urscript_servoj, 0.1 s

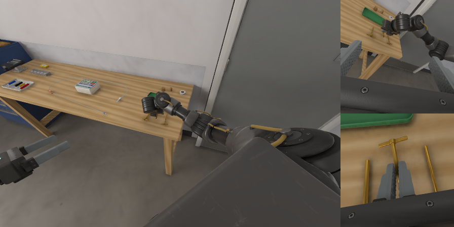R joints 40 19 -31 75 -46 -88 -68, 667 -314 41, 41 -42 -81, -71 -70 0, 7. L joints 38 49 -27 129 -49 -1 -80, 485 126 315, 35 -90 -26, -81 -43 39, 110. Torso joints 777. Camera 117 -44 672, 57 -38 -73, -55 -83 0
servoj([0.7057, 0.3355, -0.5465, 1.3073, -0.8034, -1.5364, -1.1930]) # right
rq_move(240) # right
servoj([0.6586, 0.8472, -0.4730, 2.2498, -0.8621, -0.0223, -1.3930]) # left
rq_move(0) # left
set_torso([0.777])

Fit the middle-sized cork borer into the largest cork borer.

servoj([0.6733, 0.3371, -0.5246, 1.4539, -0.8835, -1.6131, -1.2314]) # right
rq_move(255) # right
servoj([0.6696, 0.8430, -0.4792, 2.2480, -0.8715, -0.0262, -1.3821]) # left
rq_move(93) # left
